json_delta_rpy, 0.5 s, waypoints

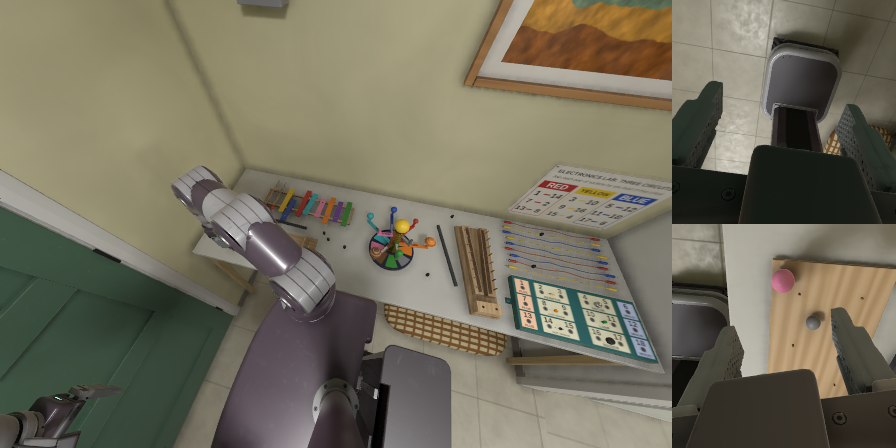R 510 -383 108, 0 0 -100, 28 -96 0, 73. L 423 159 312, 0 0 -100, 0 -100 0, 94. Base. Head -75 58. Camera -39 -68 923, 14 -51 -85, -97 -26 0

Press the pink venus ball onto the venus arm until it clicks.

{"right": {"position": {"x": 13.8, "y": 0.2, "z": -76.0}, "rotation": {"roll": 0.2, "pitch": -0.4, "yaw": 0.0}, "grip": 0.42}, "left": {"position": {"x": 0.3, "y": -0.1, "z": -0.1}}, "base": {"forward": -0.1, "left": 0.0, "turn_left": 0.0}}
